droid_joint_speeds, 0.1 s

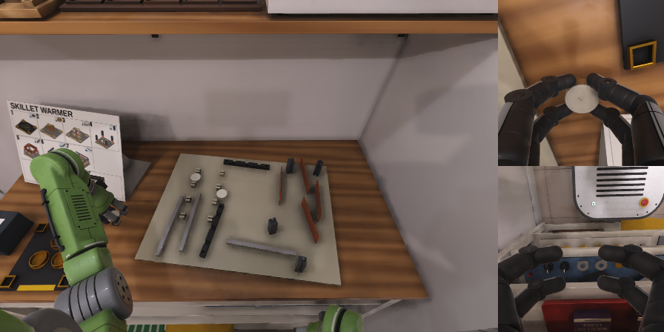R joints -5 -45 0 132 147 104 62, 173 -190 768, 0 0 -100, 0 100 0, 34, tips 19 -25 130, 18 25 131, -18 25 131, -18 -25 130. L joints 32 -8 68 51 131 139 -9, 472 420 943, 8 -3 -100, 27 96 -1, 10, tips 20 13 146, 18 -13 146, -18 -15 146, -18 18 146. Torso joints 750. Base. Head 0 49. Camera 109 1 1594, 66 0 -75, 0 -100 0

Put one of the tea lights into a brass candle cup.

[0.00, 0.00, 0.00, 0.00, 0.00, 0.00, 0.00, 0.73, 0.000, 0.000, 0.000, 0.000, 0.000, 0.000, 0.000, 0.000, 0.000, 0.000, 0.000, 0.000, 0.52, 0.26, -0.19, -0.10, 0.11, -0.11, -0.04, 1.00, 0.000, 0.000, 0.000, 0.000, 0.000, 0.000, 0.000, 0.000, 0.000, 0.000, 0.000, 0.000, 0.000, 0.000, 0.000, 0.00, 0.00, 0.00]
